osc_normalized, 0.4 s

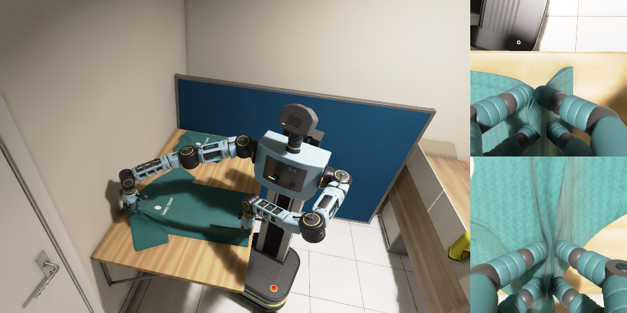R 466 -650 84, 0 -2 -100, 95 30 0, 2, tips 18 -7 131, 19 11 131, -19 8 132, -19 -10 132. L 279 -81 84, 0 0 -100, 95 31 0, 0, tips 18 -5 127, 19 -20 129, -19 -13 132, -19 4 131. Base. Camera 1117 208 1259, -71 -33 -62, -48 87 8

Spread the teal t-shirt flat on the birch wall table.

[0.002, -0.001, 0.211, 0.000, 0.000, 0.000, 1.00, 0.000, 0.000, 0.000, 0.000, 0.000, 0.000, 0.000, 0.000, 0.000, 0.000, 0.000, 0.000, 0.000, 0.003, 0.211, 0.000, 0.000, 0.000, 1.00, 0.000, 0.000, 0.000, 0.000, 0.000, 0.000, 0.000, 0.000, 0.000, 0.000, 0.000, 0.000, 0.000, 0.000, 0.000]
